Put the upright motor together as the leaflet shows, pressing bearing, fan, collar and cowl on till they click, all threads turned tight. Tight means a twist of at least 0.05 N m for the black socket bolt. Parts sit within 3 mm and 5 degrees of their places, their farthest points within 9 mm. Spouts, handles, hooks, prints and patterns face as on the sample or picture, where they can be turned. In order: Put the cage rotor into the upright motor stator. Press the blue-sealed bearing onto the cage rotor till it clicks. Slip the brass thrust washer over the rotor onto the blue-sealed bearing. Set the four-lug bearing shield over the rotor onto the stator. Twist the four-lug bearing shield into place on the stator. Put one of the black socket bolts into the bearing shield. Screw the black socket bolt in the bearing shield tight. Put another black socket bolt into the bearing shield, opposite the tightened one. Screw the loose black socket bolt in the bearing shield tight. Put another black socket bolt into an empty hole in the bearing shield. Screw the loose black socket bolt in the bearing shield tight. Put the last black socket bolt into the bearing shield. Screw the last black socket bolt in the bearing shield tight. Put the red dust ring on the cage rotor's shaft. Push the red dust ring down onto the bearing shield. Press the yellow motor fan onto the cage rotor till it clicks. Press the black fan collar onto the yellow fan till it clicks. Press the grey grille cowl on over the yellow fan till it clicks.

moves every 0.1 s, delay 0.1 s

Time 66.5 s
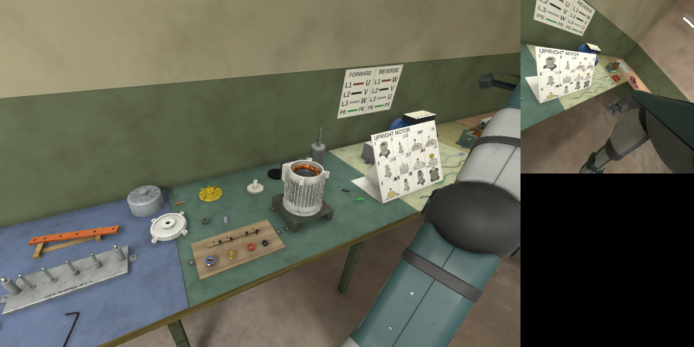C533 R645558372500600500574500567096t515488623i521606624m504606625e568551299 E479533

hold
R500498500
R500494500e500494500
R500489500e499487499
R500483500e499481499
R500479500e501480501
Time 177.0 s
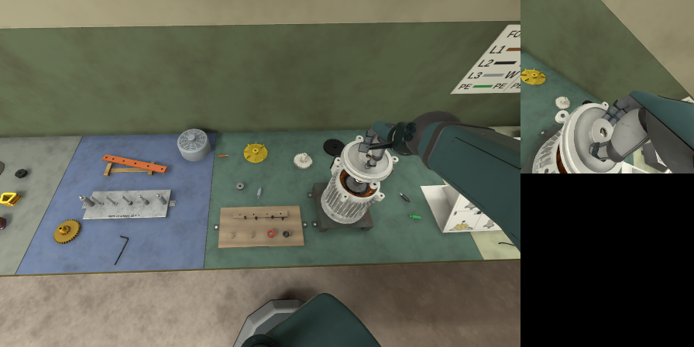C558 R572618337500600500521500598042t516516624i521573625m504573625e553527230 E558558

R506506499
hold
hold
R500499500500500500500
Rt500521496
hold
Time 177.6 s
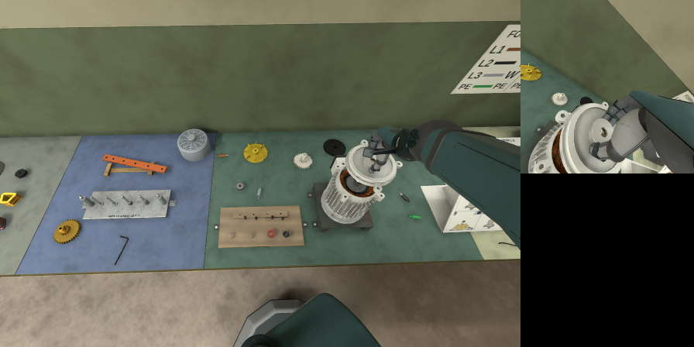C558 R575621337500600500523500597042t516516624i521573625m504573625e554527232 E558558

hold
hold
hold
R500502500
R501505501
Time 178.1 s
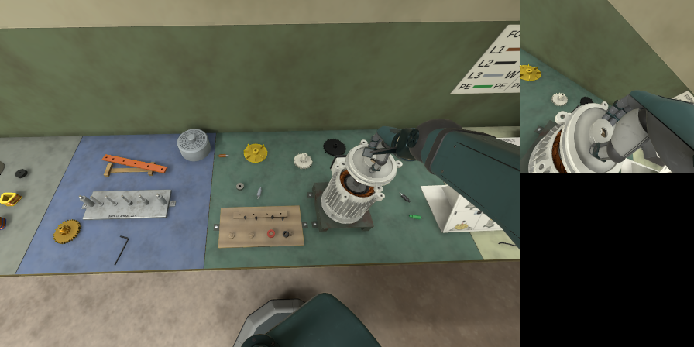C558 R575622337500600500523500597042t515516624i521573625m504573625e554527232 E558558

R501507501
R500509500
R500512499
R500515499
R500517500
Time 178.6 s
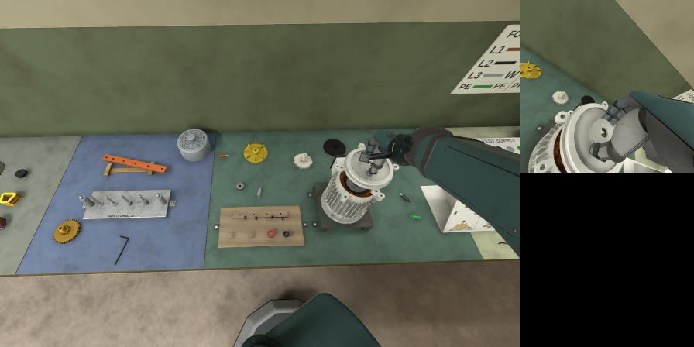C558 R576627337500600500523500597042t515516624i521573625m504573625e555528234 E558558

R500516500
R500516500
R500516499
R500515499
R500514499
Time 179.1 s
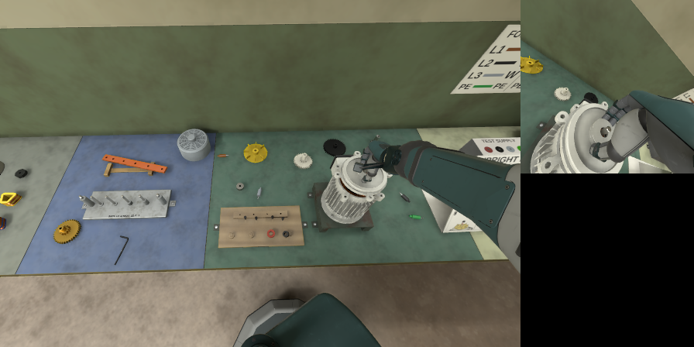C558 R575636337500600500523500597042t515516624i521573625m504573625e556530239 E558558

R500511500
R500508500
R500507500
R501508499
R501509499
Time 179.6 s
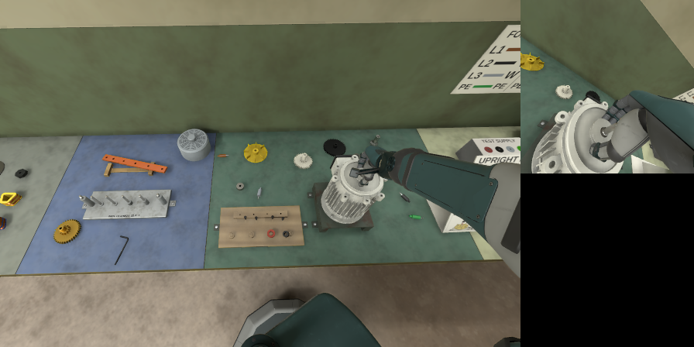C558 R575641337500600500523500597042t515516624i521573625m504573625e557531242 E558558

R501509499
R500510499
R500513499
R501513499
R501513499
hold
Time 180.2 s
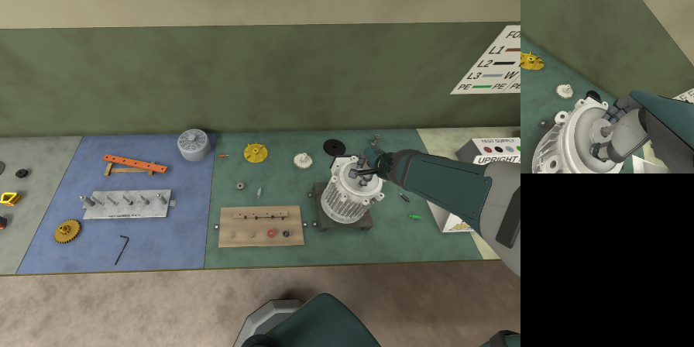C558 R576642338500600500523500597042t515516624i521573625m504573625e557532244 E558558

hold
R501507499t501511499i500494499m500497499
R501501499t501500500i500499500m500499500
R501499499t500498500i500502500m500502500
Rt500496500i500504500m500504500
Rt500492500i500511500m500511500
